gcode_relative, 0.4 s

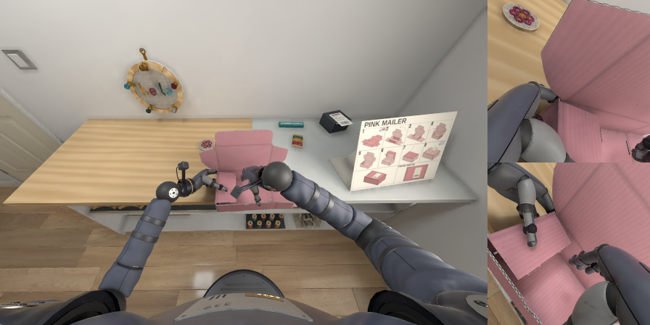R 436 -25 108, -4 -2 -100, 90 43 -4, 96, tips 15 -13 123, 21 105 124, 4 107 125, -13 108 121, -28 105 102. L 509 86 61, 6 -91 -40, -93 -20 31, 96, tips 15 12 123, 23 -97 126, 6 -106 126, -10 -40 66, -21 -39 59. Base. Head 0 50. Camera 127 0 631, 64 0 -77, 0 -100 0

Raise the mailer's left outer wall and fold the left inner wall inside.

T1 G91 G1 X11.1 Y0.1 Z2.2 A1.3 B-2.2 C15.0 S96.0
T2 G91 G1 X0.0 Y0.0 Z0.0 A0.0 B0.0 C0.0 S95.9
T2 M100 (index) 0.2 -0.9 -1.2
